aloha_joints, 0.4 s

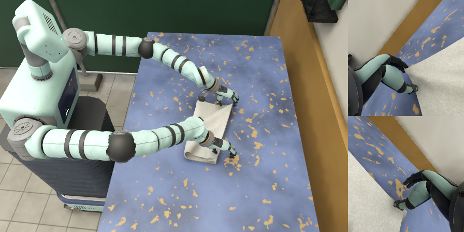R joints 110 32 -116 63 -131 52 -101, 738 -115 37, 18 -4 -98, 96 -20 18, 48, tips 13 9 104, 18 69 105, 3 70 105. L joints 83 34 -60 56 57 -59 62, 764 132 41, 19 -1 -98, -98 5 -19, 47, tips 12 -9 105, 18 -69 106, 3 -69 106. Torso joints 167. Base. Camera 612 -588 979, -8 56 -82, 100 8 -4
[1.446, 0.585, -1.040, 0.976, 0.999, -1.035, 1.083, 0.58, 0.012, -0.009, 0.105, 0.018, -0.069, 0.106, 0.003, -0.069, 0.106, 1.914, 0.552, -2.032, 1.096, -2.289, 0.905, -1.765, 0.60, 0.013, 0.009, 0.104, 0.018, 0.069, 0.105, 0.003, 0.070, 0.105, 0.167, 0.000, 0.000, 0.000]

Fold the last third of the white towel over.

[1.471, 0.625, -1.056, 1.048, 1.057, -1.106, 1.137, 0.57, 0.013, -0.010, 0.105, 0.018, -0.068, 0.105, 0.003, -0.069, 0.105, 1.900, 0.545, -2.034, 1.090, -2.302, 0.899, -1.749, 0.60, 0.013, 0.009, 0.104, 0.018, 0.070, 0.105, 0.003, 0.070, 0.105, 0.168, 0.000, 0.000, 0.000]
